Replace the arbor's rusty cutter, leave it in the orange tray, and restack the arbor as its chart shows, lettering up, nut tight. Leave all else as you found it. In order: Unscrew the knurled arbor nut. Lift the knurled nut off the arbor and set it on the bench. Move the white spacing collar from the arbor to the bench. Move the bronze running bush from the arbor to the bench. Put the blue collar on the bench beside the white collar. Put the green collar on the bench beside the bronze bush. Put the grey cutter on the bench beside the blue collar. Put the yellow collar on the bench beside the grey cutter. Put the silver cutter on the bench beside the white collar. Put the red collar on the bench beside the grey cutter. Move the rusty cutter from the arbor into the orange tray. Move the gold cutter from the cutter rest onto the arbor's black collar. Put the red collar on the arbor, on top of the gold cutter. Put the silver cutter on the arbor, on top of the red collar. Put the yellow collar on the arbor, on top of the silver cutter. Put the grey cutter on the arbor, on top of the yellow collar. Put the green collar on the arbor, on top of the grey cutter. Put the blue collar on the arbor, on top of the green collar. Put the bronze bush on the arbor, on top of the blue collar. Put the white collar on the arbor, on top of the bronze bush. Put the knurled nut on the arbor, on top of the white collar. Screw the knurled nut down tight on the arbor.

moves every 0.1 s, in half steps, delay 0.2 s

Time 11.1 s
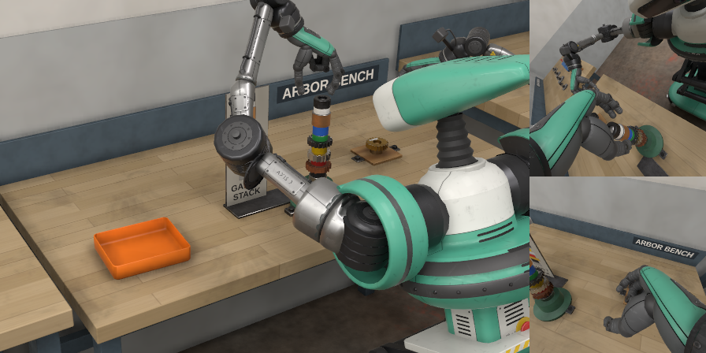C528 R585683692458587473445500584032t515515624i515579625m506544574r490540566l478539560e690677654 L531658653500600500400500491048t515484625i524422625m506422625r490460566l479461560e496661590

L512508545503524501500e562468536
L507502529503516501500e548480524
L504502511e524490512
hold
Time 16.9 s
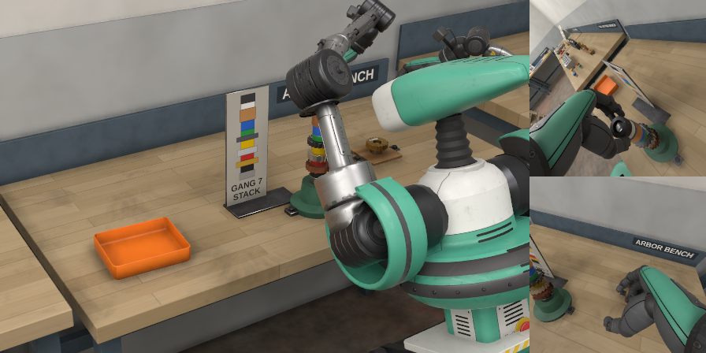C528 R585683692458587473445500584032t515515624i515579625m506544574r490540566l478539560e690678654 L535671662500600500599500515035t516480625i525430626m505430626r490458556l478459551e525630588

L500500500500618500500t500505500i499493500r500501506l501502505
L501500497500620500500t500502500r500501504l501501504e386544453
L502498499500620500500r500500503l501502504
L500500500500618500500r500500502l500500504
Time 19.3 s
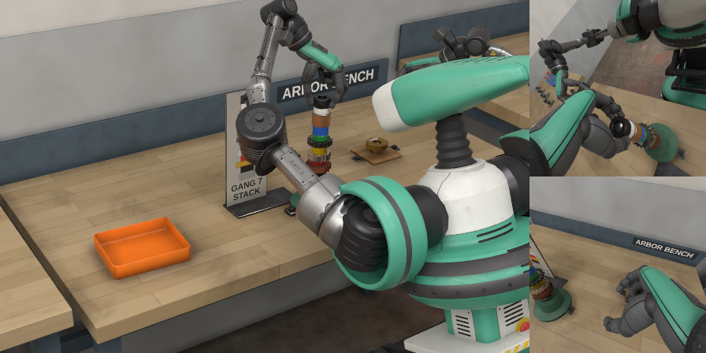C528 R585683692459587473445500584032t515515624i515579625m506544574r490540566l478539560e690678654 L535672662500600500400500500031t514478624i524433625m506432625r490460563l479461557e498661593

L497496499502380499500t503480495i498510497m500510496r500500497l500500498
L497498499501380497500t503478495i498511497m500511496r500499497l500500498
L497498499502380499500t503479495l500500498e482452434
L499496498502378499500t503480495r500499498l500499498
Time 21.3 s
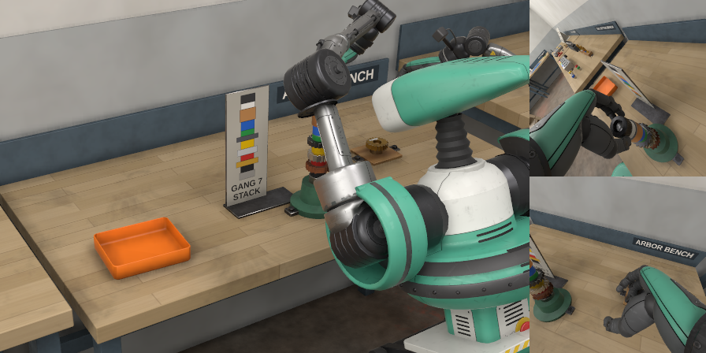C528 R585683692459587473445500584032t515515624i515579625m506544574r490540566l478539560e690678654 L535671662500600500599500511035t517480625i525430626m507430626r490457556l478458551e523630587

L501500497500618500500t499505500i499492500m500493500l501503503e384538452
L500498500500620500500t499503500r500502507l501502506
L498498501500620500500l501501504
L500498500500620500500t499499500r500500504l500500502
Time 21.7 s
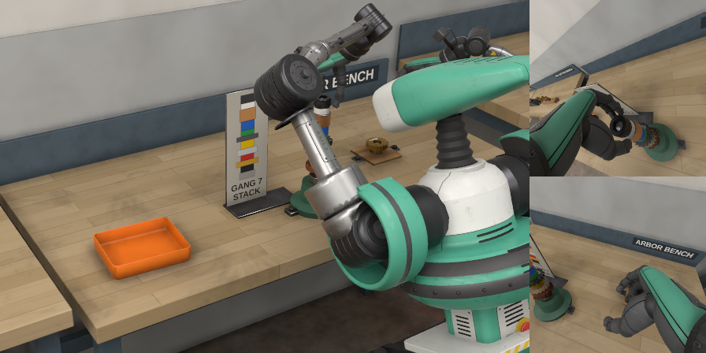C528 R585683692458587473445500584032t515515624i515579625m506544574r490540566l478539560e690678654 L535671662500600499580500440049t516486625i524422626m507422626r490458559l478460553e504635577

L499500498500618500500r500500502l500500502e428568471
L500500500500618500500i500501500r500500502
L500502500500620500500e462564502
L500500500499620498500r500500502l501500502
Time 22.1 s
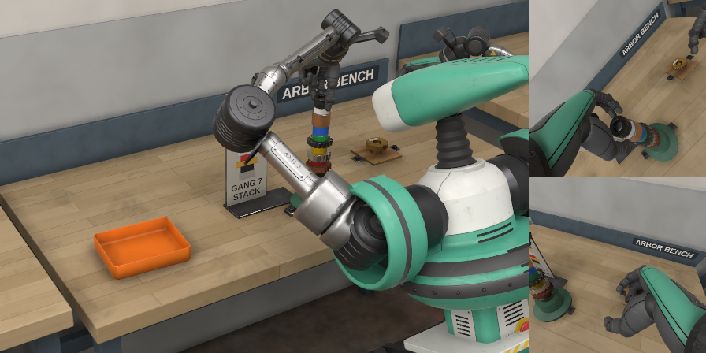C528 R585683692458587473445500584032t515515624i515579625m506544574r490540566l478539560e690678654 L535671662499600500511500401049t515485625i524421626m507422626r490459564l478460557e489648571

L500500500499620498500
L503500501497620499500t500495500i500506500m500506500e516542561
L503502501498620501500
L502500499498620501500t500495500i500506500m500506500
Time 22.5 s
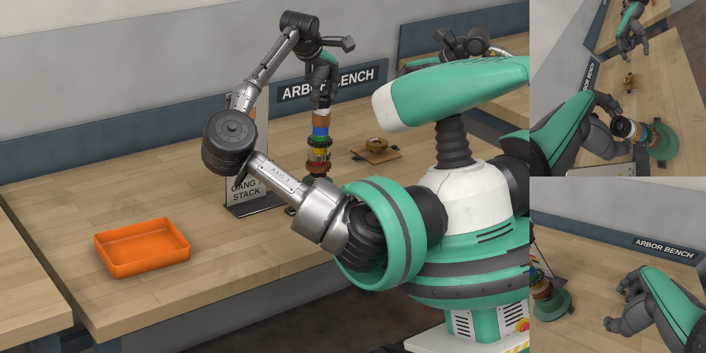C528 R585683692459587473445500584032t515515624i515579625m506544574r490540566l478539560e690678654 L535671662499600500434500425048t515485625i524422626m507422626r490459566l479460559e488658579

L502502499500620500500t500495500i500506500m500506500
L502502499499596498500t500496500i500506500m500506500
L504502499498552501500t500495500i500506500m500503500
Lt500496499i500503499m500502499
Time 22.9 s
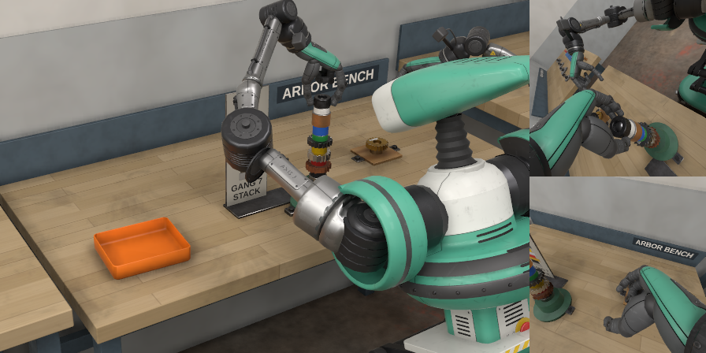C528 R585683692459587473445500584032t515515624i515579625m506544574r490540566l478539560e690678654 L535671662500600501400500497035t515479625i524430626m507429626r490459566l479460559e500661595

L499500498499502503500t500486497i499505498m500505498r500500498l500500499
Lt501479494i498509497m499509496r500500497l500500497
Lt501477494i498510497m499510496
L502498499500498500500i499511497m500511496r500500497
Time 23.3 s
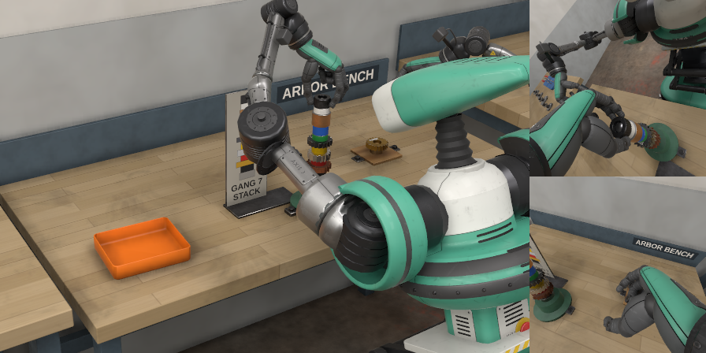C528 R585683692459587473445500584032t515515624i515579625m506544574r490540566l478539560e690678654 L535671662500600500401500511032t515478624i524432625m506431626r490459565l479460559e503661596

L502498499500484500500t501478494r500500497l501499498e484496483
L500498500500464500500l501499498
L500498500500430500500r500500497l501499498
L500498500502400499500l500500498e430498427
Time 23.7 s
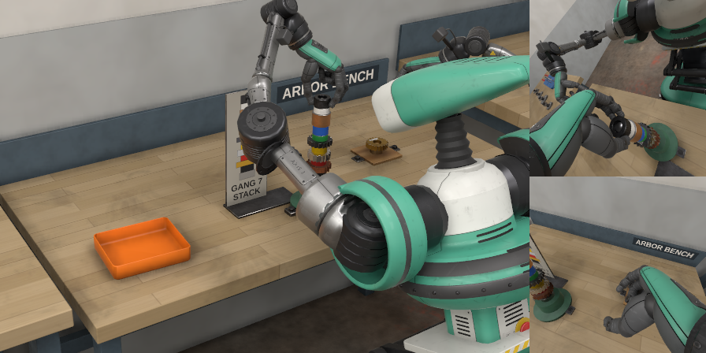C528 R585683692458587473445500584032t515515624i515579625m506544574r490540566l478539560e690677654 L535671662500600500400500504031t515477624i525432625m507432625r490459562l479460556e500660594

L500496500502384499500r500499497l500500498
L499498498501380497500
L499496498501380497500t503478494r500499497l500499498e472462429
L499496498502380499500
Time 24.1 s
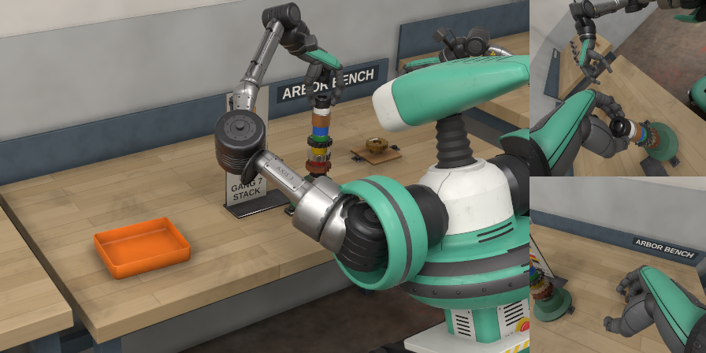C528 R585683692459587473445500584032t515515624i515579625m506544574r490540566l478539560e690678654 L535671662499600499420499440031t514477624i525433625m507431625r490459559l479459553e488658579

L499496498502380499500e512436461
L499496498502380499500m499512496r500499499
L499496498500380500500e550426501
L497496499500380500500e561440527
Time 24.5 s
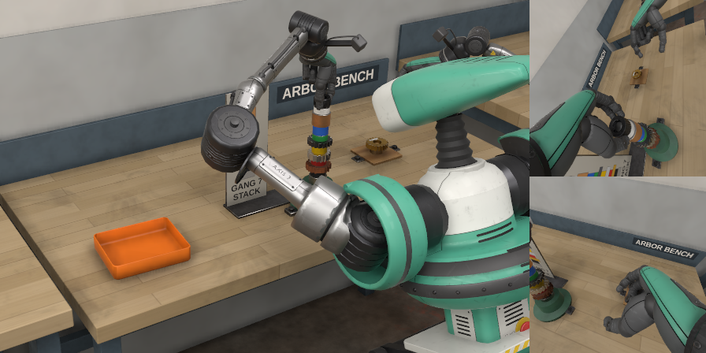C528 R585683692459587473445500584032t515515624i515579625m506544574r490540566l478539560e690678654 L535671663500600500489500401031t514477624i525432625m507431625r490458557l478459551e489647570

L499496498500378500500
L499496498500378500500
L499496498498378501500
L499496498498378501500e600472561
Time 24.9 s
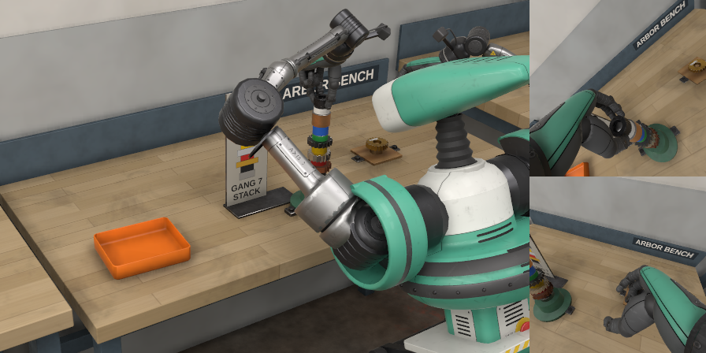C528 R585683692459587473445500584032t515515624i515579625m506544574r490540566l478539560e690678654 L535671663501600500566499425031t515477624i525432625m507431625r490458556l478459551e502637578

L499498498500380500500e603480558
L499498496501388502500t502483496i498509498m499509497e612476541
L499496496501426502500t501494499i499503499m500503499e583482523
L501494497t500501500i500499500m500499500
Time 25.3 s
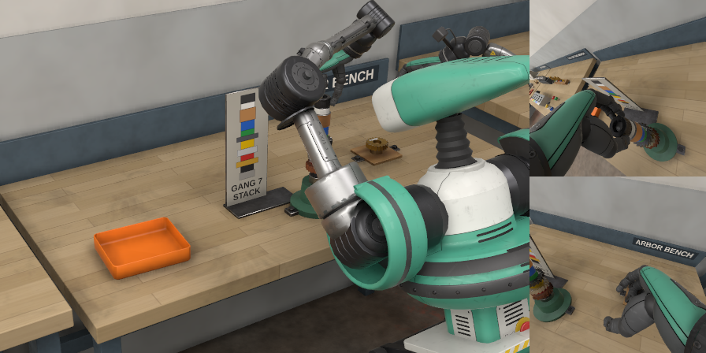C528 R585683692459587473445500584032t515515624i515579625m506544574r490540566l478539560e690678654 L535671663501600500600499498031t516477624i525432625m506431625r490458556l478459551e522632589

L499496498500510500500i500499500m500498500
L499498498500536500500t500502500i500498500m500498500
L499498498500572500500t499502500i500498500m500498500e450482456
L502500499500600500500t499505500i500494500m500494500r500501501l500501501e416498446
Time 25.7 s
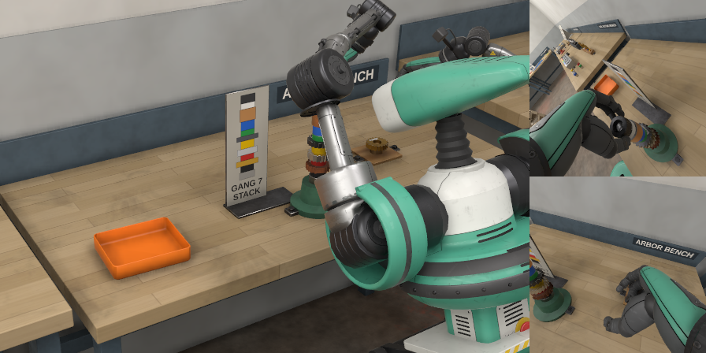C528 R585683692459587473445500584032t515515624i515579625m506544574r490540566l478539560e690678654 L535670663500600500599500515035t516480625i525431625m506430625r490458556l478459551e525630588

L501498497500616500500t499506500i500492500m500493500r500501504l500501504
L500502500500620500500t499504500i499494500l500501503e384546454
L500498500500620500500t500501500r500501507l501501506
L500500500500620500500
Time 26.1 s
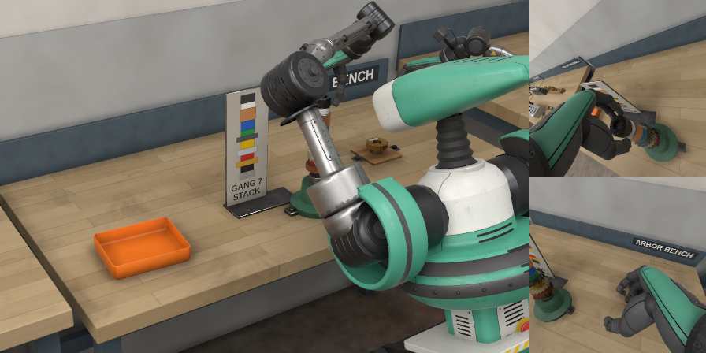C528 R585683692458587473445500584032t515515624i515579625m506544574r490540566l478539560e690678654 L535671662500600499586500449046t515485624i525424625m506423626r490459559l478460553e507633577

L500498500500620500500r500501505
L500500500500620500500l500500502e436566476
L500500500499620498500
L500500500499620498500
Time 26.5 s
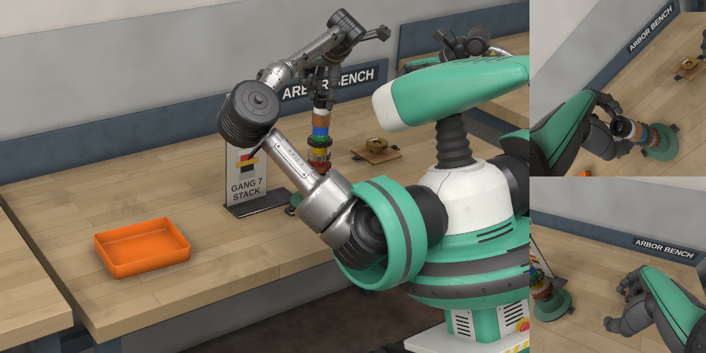C528 R585683692458587473445500584032t515515624i515579625m506544574r490540566l478539560e690678654 L535670662499600499521500402048t515485624i524422625m506422626r490460565l479460558e491646571

L500500500499620498500e486562534
L500502500499620498500t500497500i500503500m500503500
L502500499500620500500t500495500i500505500m500506500
L503502501500620500500t500495500i500505500e548526582
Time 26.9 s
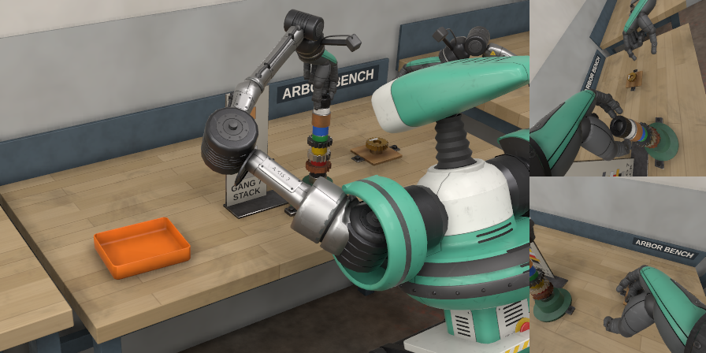C528 R585683692458587473445500584032t515515624i515579625m506544574r490540566l478539560e690677654 L535670662499600500442499419048t515485624i524422625m506422626r490460566l478460559e487657577

L503500501500620500500t500495500i500505500m500506500l500501500
L502500499498612501500t500496500i500505500m500506500
L504498499500574500500t500496500i500505500m500506500e563488554
L503498497501532502500t499501500i500505500m500501500
